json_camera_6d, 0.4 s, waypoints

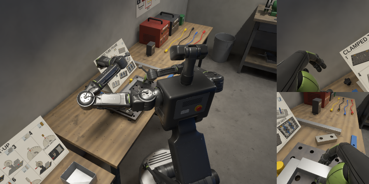R 49 -86 1603, -43 51 75, 49 -57 66, 24, tips 14 27 124, 22 65 125, 6 65 125, -10 42 56, -22 42 51. L -232 -163 1356, -31 44 84, 75 66 -6, 50, tips 15 -14 124, 24 -79 125, 6 -79 125, -10 -40 66, -22 -39 60. Base. Camera 1892, 1 -76 -65
{"right": {"position": [0.049, -0.086, 1.603], "rotation": [-0.762, -0.647, 0.003, 0.486, -0.570, 0.662], "gripper": 0.024, "thumb": [0.014, 0.027, 0.124], "index": [0.022, 0.065, 0.125], "middle": [0.006, 0.065, 0.125], "ring": [-0.010, 0.042, 0.056], "little": [-0.022, 0.042, 0.051]}, "left": {"position": [-0.232, -0.163, 1.356], "rotation": [0.582, -0.615, 0.532, 0.752, 0.656, -0.065], "gripper": 0.050, "thumb": [0.015, -0.014, 0.124], "index": [0.024, -0.079, 0.125], "middle": [0.006, -0.079, 0.125], "ring": [-0.010, -0.040, 0.066], "little": [-0.022, -0.039, 0.060]}, "base": [0.000, 0.000, 0.000]}

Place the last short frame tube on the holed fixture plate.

{"right": {"position": [0.048, -0.076, 1.610], "rotation": [-0.763, -0.646, 0.001, 0.483, -0.569, 0.665], "gripper": 0.009, "thumb": [0.018, 0.063, 0.108], "index": [0.021, 0.046, 0.119], "middle": [0.006, 0.048, 0.117], "ring": [-0.011, 0.042, 0.057], "little": [-0.021, 0.041, 0.051]}, "left": {"position": [-0.231, -0.164, 1.357], "rotation": [0.583, -0.615, 0.531, 0.751, 0.657, -0.063], "gripper": 0.051, "thumb": [0.015, -0.014, 0.124], "index": [0.024, -0.080, 0.125], "middle": [0.006, -0.080, 0.125], "ring": [-0.010, -0.040, 0.066], "little": [-0.021, -0.039, 0.060]}, "base": [0.000, 0.000, 0.000]}
